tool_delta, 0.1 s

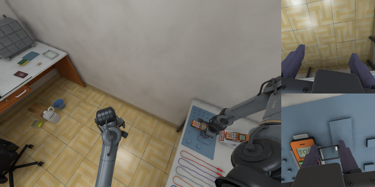R 486 887 255, 6 100 -1, -46 2 -89, 43. L -141 657 201, 0 100 0, 74 0 68, 94. Base. Camera 1731, 0 82 58, 100 0 0

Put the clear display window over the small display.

R501456502502504500495 L500500500 B500500500
